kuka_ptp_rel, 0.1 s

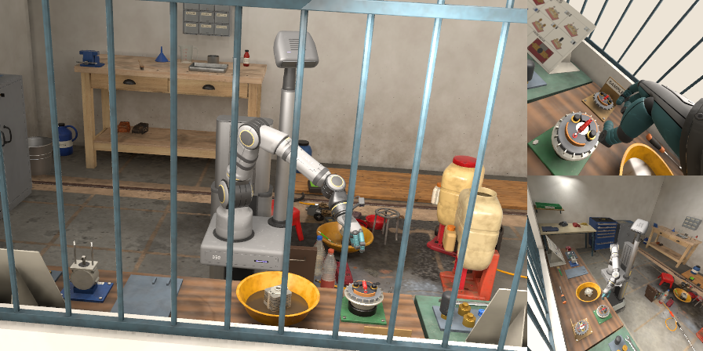R joints -29 16 33 105 -76 35 103, 396 414 989, 21 27 -94, 94 22 27, 23, tips 14 15 90, 13 64 92, 5 36 62. Torso joints 484. Base. Camera 1966 224 1796, -93 -6 -35, -9 99 5

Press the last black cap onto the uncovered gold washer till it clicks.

END
